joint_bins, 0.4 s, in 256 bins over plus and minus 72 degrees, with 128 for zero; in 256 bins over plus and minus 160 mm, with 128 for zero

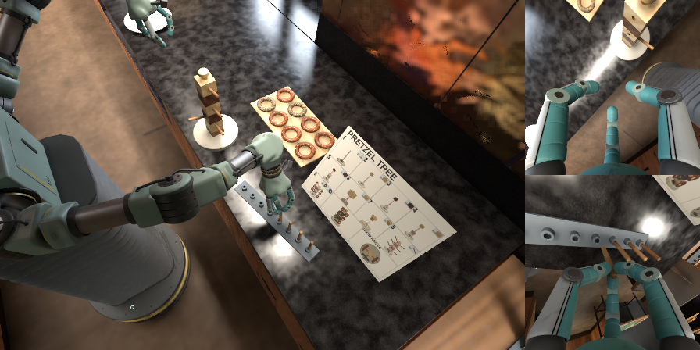R joints 100 25 -127 48 -114 99 -95, 647 -399 1028, -2 -42 -91, -6 -90 42, 5, tips 0 -11 146, 10 5 146, -9 5 146. L joints 124 38 -104 78 -101 105 -104, 584 236 1278, 23 -15 -96, -36 -93 6, 45, tips 0 31 147, 26 -15 146, -26 -15 147. Torso joints 447. Base. Camera 395 -674 1888, 27 41 -87, 84 -54 1

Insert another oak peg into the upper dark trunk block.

139 135 133 154 126 128 155 0 128 128 128 128 128 128 128 128 128 128 128 128 128 128 128 128 81 128 128 128 128 128 128 128 128 128 128 128 128 128
